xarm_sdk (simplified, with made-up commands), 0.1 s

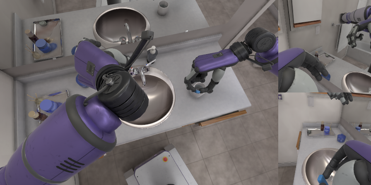R 593 -343 224, -37 34 -86, 65 76 2, 4, tips 29 61 195, 31 104 198, 11 79 109, -17 75 98, -39 73 89. L 872 -15 439, 41 -49 -77, -77 -64 0, 107, tips 26 -16 218, 42 -148 219, 11 -149 219, -17 -70 116, -37 -68 104. Camera 523 83 963, 27 -20 -94, -50 -86 4
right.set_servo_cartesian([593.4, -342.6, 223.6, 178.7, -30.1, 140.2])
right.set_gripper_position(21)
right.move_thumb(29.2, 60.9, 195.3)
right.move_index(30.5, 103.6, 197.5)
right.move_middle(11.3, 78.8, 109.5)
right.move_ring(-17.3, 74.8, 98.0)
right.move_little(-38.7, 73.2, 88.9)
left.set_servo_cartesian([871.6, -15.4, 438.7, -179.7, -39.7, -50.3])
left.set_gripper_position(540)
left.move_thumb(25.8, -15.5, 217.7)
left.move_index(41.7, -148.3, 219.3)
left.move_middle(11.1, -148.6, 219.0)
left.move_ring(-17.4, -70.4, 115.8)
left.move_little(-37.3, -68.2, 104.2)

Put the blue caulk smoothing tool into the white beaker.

right.set_servo_cartesian([587.7, -383.6, 216.4, 180.2, -33.0, 139.4])
right.set_gripper_position(0)
right.move_thumb(29.7, 68.4, 193.1)
right.move_index(31.6, 95.7, 194.4)
right.move_middle(11.4, 78.8, 109.4)
right.move_ring(-18.3, 74.9, 97.5)
right.move_little(-38.0, 73.2, 89.0)
left.set_servo_cartesian([871.8, -15.0, 438.8, -179.6, -39.7, -50.3])
left.set_gripper_position(542)
left.move_thumb(25.9, -15.6, 217.7)
left.move_index(41.5, -148.8, 219.3)
left.move_middle(11.0, -149.4, 219.0)
left.move_ring(-17.4, -69.8, 114.9)
left.move_little(-37.0, -68.1, 103.8)
